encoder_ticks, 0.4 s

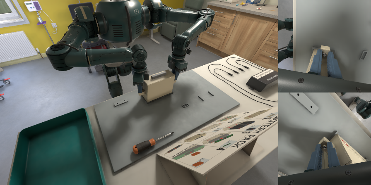R joints 87 29 -93 106 -94 86 -158, 417 -75 105, 0 1 -100, -81 58 0, 14. L joints 90 41 -97 111 -93 84 156, 419 148 105, 0 1 -100, 100 -6 0, 14. Torso joints 436. Base. Camera 865 -293 571, -65 30 -70, 45 89 -3
3036,2382,988,3256,977,3025,255,14,3068,2518,948,3306,994,3006,3820,14,436,0,0,2048

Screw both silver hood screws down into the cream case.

3035,2382,988,3256,977,3025,258,0,3066,2519,948,3307,990,3003,3819,0,436,0,0,2048
